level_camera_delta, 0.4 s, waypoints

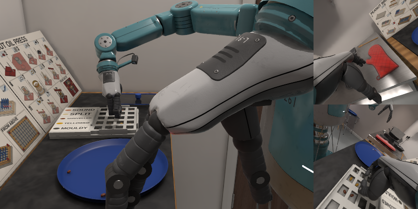R -113 334 784, 13 99 -1, 4 -1 -100, 7, tips 18 32 106, 18 63 108, 7 44 74. L 32 155 189, 0 100 0, 98 0 21, 96, tips 15 12 123, 21 -106 124, 4 -106 125. Base. Camera 391, 0 35 94, 100 0 0

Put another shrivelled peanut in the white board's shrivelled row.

R501495408499562505501i500500500m500500501 L499500500500500500500
